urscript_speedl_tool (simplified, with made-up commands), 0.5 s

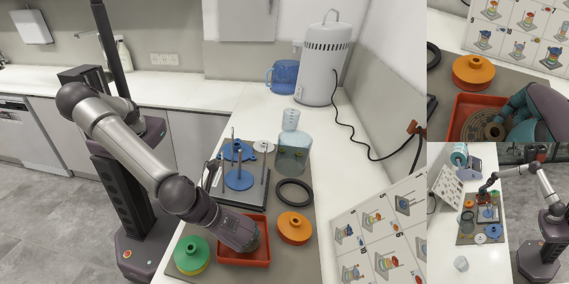R 56 519 322, 18 93 31, 89 -3 -45, 11, tips 16 29 124, 15 65 125, 6 45 62, -10 43 56, -22 42 51. Base. Camera 567, -3 57 82, 100 5 0

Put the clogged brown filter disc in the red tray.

speedl(in_tool([-0.005, 0.000, 0.014, 0.00, 0.00, 0.00]), a=5)
rq_move(255)
set_thumb([0.000, 0.000, 0.000])
set_index([0.000, 0.000, 0.000])
set_middle([0.000, 0.000, 0.000])
set_ring([0.000, 0.000, 0.000])
set_little([0.000, 0.000, 0.000])
set_base([0.000, 0.000, 0.000])
